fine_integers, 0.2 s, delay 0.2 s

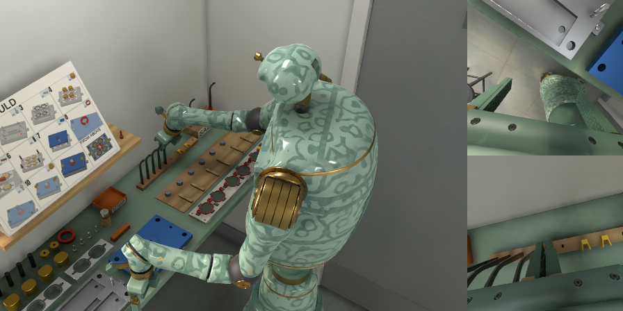R 569 -374 918, 40 -14 -91, -33 -94 0, 4. L 387 263 910, 0 0 -100, 0 -100 0, 110. Base. Camera -93 1138 2321, 18 -73 -66, -97 -26 1
56905,-37410,91791,29579,-5015,6596,424,38673,26321,91013,31412,-5,-25,11000,0,0,0

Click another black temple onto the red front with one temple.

56788,-37410,93347,29585,-5022,6617,24,38646,26332,91021,31410,-5,-19,11000,2,2,-1
